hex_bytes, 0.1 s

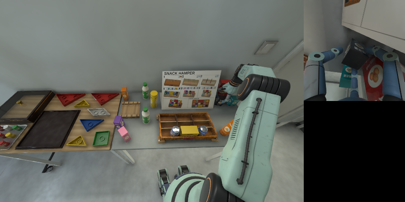R 562 618 525, 1 100 0, 29 0 96, 65, tips 0 -40 146, 35 20 147, -35 20 146. Base. Camera 1490, 0 78 63, 100 0 0

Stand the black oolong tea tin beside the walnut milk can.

80080080080080080098E80081B8017E87F98018117F7801800800800
